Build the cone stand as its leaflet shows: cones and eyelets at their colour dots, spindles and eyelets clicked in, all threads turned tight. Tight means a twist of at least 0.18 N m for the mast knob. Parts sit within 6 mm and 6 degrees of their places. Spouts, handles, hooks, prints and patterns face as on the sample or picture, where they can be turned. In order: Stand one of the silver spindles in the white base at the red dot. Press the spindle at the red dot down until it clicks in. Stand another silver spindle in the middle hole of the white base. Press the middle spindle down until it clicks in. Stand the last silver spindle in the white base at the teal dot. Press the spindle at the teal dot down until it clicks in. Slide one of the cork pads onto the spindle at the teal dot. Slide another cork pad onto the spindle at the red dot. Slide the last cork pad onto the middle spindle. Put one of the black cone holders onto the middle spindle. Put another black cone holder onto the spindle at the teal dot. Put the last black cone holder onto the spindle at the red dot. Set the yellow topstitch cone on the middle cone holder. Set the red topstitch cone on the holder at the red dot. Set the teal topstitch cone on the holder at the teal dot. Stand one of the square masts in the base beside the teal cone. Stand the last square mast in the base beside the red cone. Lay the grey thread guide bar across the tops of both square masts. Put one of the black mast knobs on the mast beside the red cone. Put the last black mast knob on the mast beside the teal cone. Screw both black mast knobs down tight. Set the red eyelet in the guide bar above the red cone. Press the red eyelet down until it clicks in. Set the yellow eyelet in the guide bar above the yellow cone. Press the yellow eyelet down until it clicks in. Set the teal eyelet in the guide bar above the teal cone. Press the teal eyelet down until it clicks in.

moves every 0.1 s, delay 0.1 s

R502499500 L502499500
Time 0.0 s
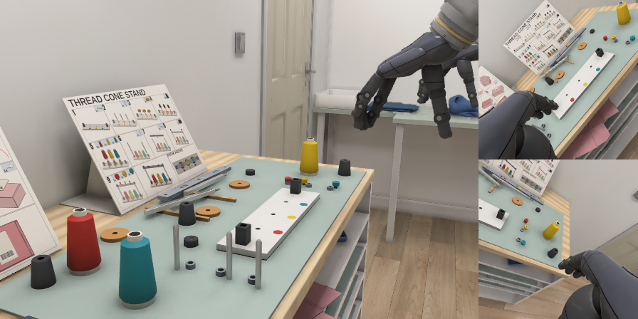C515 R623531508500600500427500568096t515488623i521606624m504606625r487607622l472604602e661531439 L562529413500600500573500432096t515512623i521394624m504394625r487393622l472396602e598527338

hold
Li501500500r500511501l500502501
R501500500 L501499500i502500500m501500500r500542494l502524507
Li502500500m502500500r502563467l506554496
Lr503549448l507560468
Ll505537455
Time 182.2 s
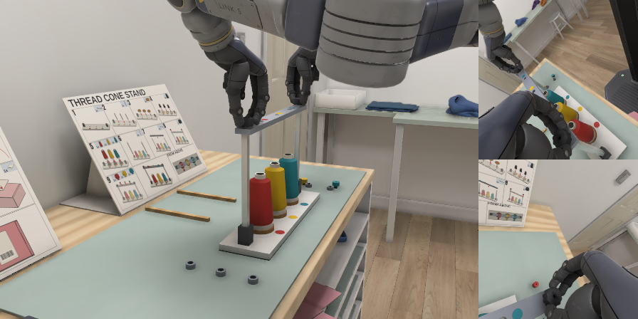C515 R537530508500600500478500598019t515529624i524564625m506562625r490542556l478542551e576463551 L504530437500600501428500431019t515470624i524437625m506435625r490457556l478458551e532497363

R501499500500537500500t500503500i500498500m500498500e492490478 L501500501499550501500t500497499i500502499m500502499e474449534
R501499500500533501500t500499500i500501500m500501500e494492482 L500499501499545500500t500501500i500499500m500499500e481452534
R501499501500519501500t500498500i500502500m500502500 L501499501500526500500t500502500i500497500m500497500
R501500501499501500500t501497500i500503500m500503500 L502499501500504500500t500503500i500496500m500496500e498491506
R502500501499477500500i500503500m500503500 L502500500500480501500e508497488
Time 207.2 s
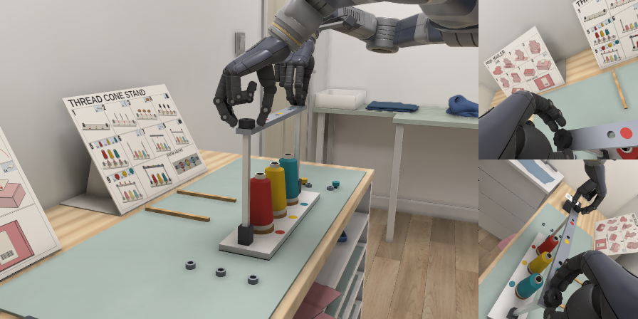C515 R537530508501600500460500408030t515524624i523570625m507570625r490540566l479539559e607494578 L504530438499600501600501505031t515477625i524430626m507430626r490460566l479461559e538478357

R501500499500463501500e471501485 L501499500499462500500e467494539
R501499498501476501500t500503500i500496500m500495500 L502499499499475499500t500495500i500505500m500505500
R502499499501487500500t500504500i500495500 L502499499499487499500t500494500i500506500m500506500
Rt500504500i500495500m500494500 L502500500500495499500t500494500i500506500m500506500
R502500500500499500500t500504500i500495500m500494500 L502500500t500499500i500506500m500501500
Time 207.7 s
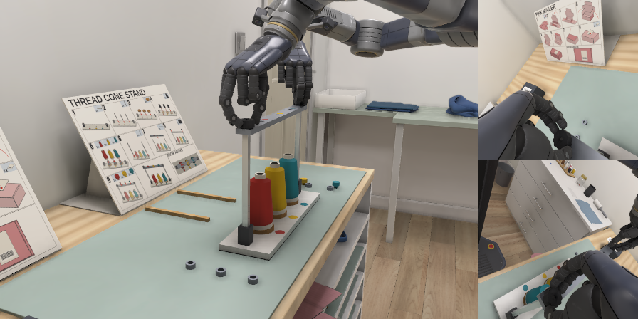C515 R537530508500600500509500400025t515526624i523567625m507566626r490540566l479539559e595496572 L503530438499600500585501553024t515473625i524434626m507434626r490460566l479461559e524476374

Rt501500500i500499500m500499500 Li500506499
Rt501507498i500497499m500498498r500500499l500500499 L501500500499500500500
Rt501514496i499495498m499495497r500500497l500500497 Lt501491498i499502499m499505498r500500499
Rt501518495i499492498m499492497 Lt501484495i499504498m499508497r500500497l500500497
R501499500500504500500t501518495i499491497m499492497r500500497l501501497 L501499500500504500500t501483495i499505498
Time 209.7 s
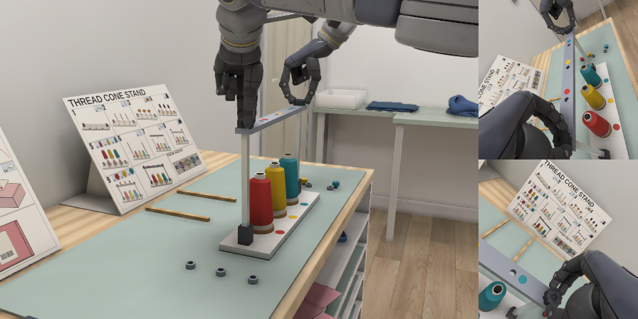C515 R537530508500600500412500548019t514529624i524564625m506563625r490543556l478541551e593474571 L504530437499600500492500400018t516470624i524439625m506436626r490457556l478458551e547490349

R502500499500552499500e464474456 L501499499500553501500
R503499500500552499500e472475456 L501499499499553501500
R503499500500552500500e479478460 L501499500499554501500e463487538
R502499500500552500500t504520493e484482465 L501499500499554501500e469467540
R502499500500550500500e489484469 L501499500498551501500e476454538
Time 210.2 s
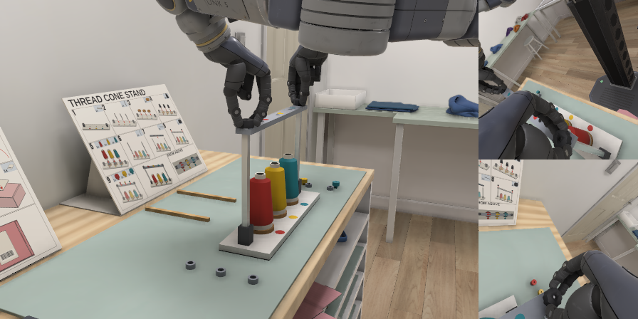C515 R537530508500600500491500600019t514529624i524564625m506563625r490543556l478541551e575462549 L504530437500600502411501454018t516470624i524439625m506436625r490457556l478458551e528490367

R502499500500532500500e495489481 L501499500499532501500e486467526
R502499500499511500500 L501498501500512500500
Lt499479493
R502499500500500500500 L502499500
R501499500
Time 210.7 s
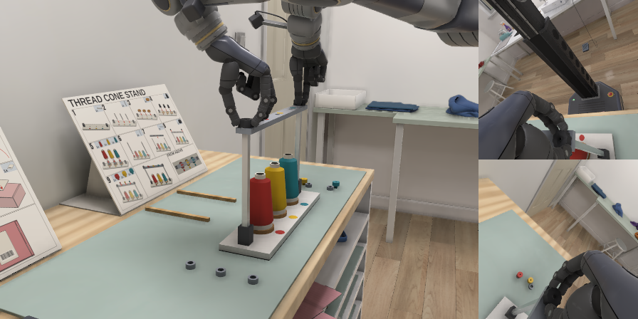C515 R537530508500600500530500596019t515529624i524564626m506563625r490543556l478541551e572457541 L504530437500600501400500492018t515470624i524439625m506436625r490457556l478458551e521477378

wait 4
Rt502520494i498488496m500491497 L502499501
hold
hold
hold
Le499508500
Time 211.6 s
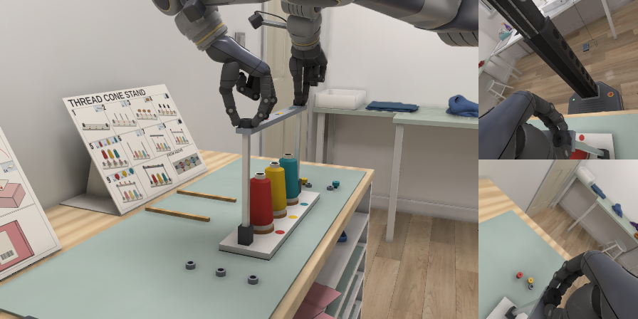C515 R537530508500600500530500596019t515529624i524564625m507563625r490543556l478541551e572457540 L504530437500600500400500492018t515470624i524439625m506435625r490457556l478458551e521477378

Le497520501
Le497523502
Le497518503
hold
hold
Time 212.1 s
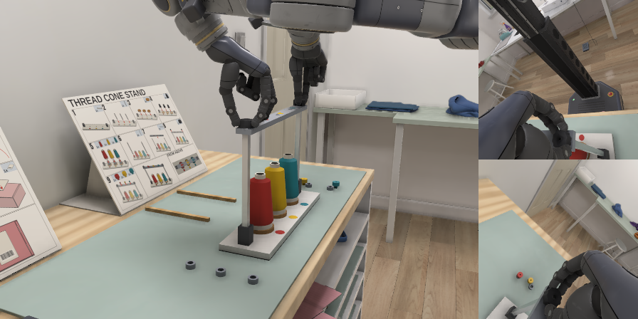C515 R537530508500600500530500596019t515529624i524564625m507563625r490543556l478541551e572457540 L504530437500600501400500492018t515470624i524439625m506435625r490457556l478458551e521485377

hold
hold
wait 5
R501499501t501514496i499492498m500494498 L502498500t499486496i499506498m500508497
Rt500503499i500498499m500499499 Lt500497499i500501499m500502499e500494501
Rt500499500i500501500m500501500 Lt500501500i500499500m500499500
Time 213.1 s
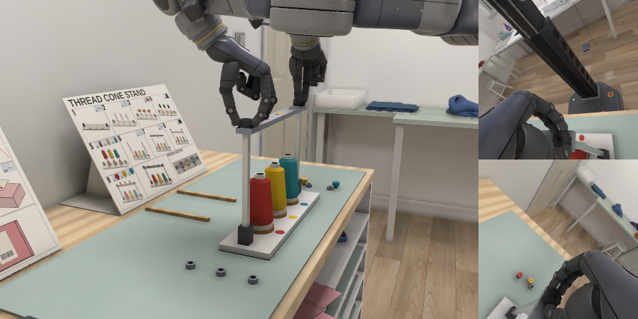C515 R537530508500600500530500596020t515528624i524564626m507563626r490543556l478541551e572457540 L504530437500600501400500492019t515471624i524439625m506435626r490457556l478458551e521486377

R502499501500497500500t500498500i500502500m500502500 L501498501500496501500t500502500i500498500m500498500
R502499501500479500500t500497500i500503500m500503500 L501498501500478501500t500503500i500497500m500497500
R502500501500459500500t500496500i500504500m500506500r500499501l500500501e509498519 L502500501500460500500t500504500i500493500m500495500r500501501l500500501e518504473
R502500501500450500500t500498500m500505500r500498504e513505529 L502500500500451500500r500502504l500501504
R502499501500449500500r500499503l501498505e518508534 L503499500501449500500t500501500m500499500l500501503
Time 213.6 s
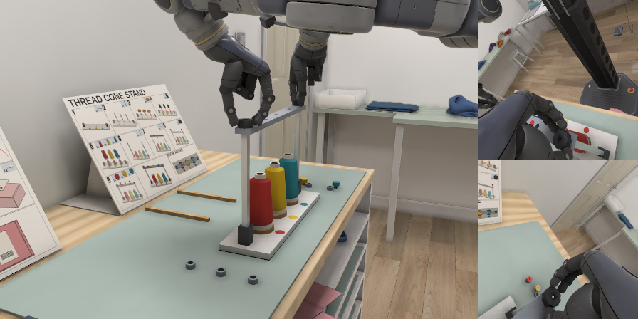C515 R537530508500600500498500600028t515525624i524568625m507567625r490543556l478542552e574457544 L504530437499600500408499461027t515475625i524435625m506431626r490457556l478458551e525485371

R502499502500450500500r500499506l500499504 L503499501501449500500r500501506l501502505
R502500502499450500500l500499502e531513541 L502499501501450500500l500500503e536496469
R501500501499449500500l500500502 L501499501501450500500r500500504l500500503
R501500501500450500500r500500502e542524543 L501499501501450500500e536482476
R502500501500452500500r500500502e543531539 L502499501501451500500r500500502l501500501
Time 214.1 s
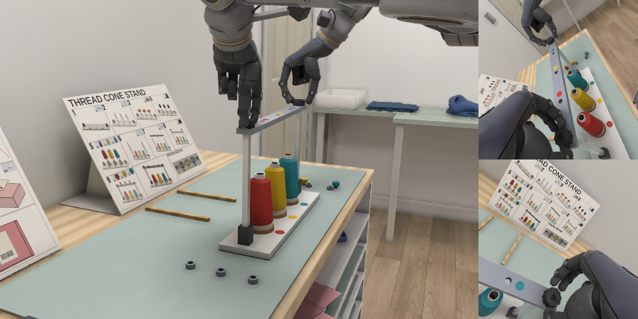C515 R537530508501600500411501546031t515524624i524570626m507570625r490541563l478540557e590462565 L504530437499600500489500401031t515476625i524431625m506430626r490459564l478460557e543483352

R501500501500453500500r500500502l500500502 L502499501501454500500l501500501
R501499501500456501500 L502499501501470500500
R500500501499459500500r500499501e528519515 L501499501501489500500r500501501l500501501
R499500501499466500500 L500500500500498500500
R499499500499481501500l501499501
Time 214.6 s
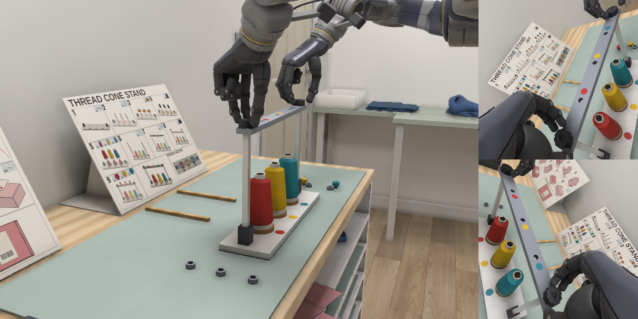C515 R537530509500600501404500472031t515524624i524570626m507570625r490541566l478540559e610476579 L505529437499600501543501410031t515476625i524431625m506430626r490459565l478460559e555470347

R501500500500494500500
hold
R502500500500500500500
hold
hold
